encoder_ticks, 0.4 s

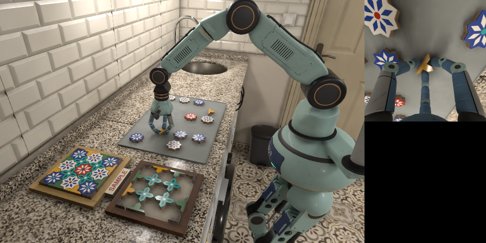R joints 10 44 87 1 45 30, 556 -97 24, -1 0 -100, 77 -64 -1, 29, tips 0 -23 147, 20 11 146, -20 12 146. Torso joints 316. Base. Camera 485 795 596, -1 -86 -51, -100 0 3
2158,2549,3034,2058,2565,2386,29,0,-23,147,20,11,146,-20,12,146,316,0,0,2048

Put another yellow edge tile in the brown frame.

2158,2549,3034,2058,2565,2386,16,0,-14,147,13,8,146,-13,7,147,316,0,0,2048
